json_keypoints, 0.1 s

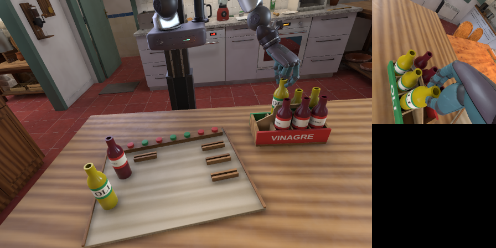R 432 448 224, 0 0 -100, 69 72 0, 15, tips 15 31 124, 23 60 125, 6 62 126, -10 43 56, -22 42 51. Base. Camera 1122 165 559, -81 -11 -58, -5 99 -12
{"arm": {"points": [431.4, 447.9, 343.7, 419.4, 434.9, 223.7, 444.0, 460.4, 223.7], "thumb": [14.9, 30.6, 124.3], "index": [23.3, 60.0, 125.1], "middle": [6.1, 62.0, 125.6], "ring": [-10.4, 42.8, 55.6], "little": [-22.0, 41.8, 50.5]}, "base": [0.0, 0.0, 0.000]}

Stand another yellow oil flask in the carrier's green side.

{"arm": {"points": [431.8, 448.3, 337.6, 424.9, 440.5, 217.6, 439.4, 455.5, 217.7], "thumb": [16.5, 53.3, 116.3], "index": [21.6, 49.4, 121.3], "middle": [5.2, 50.0, 120.4], "ring": [-10.6, 43.0, 55.5], "little": [-21.5, 41.8, 50.4]}}
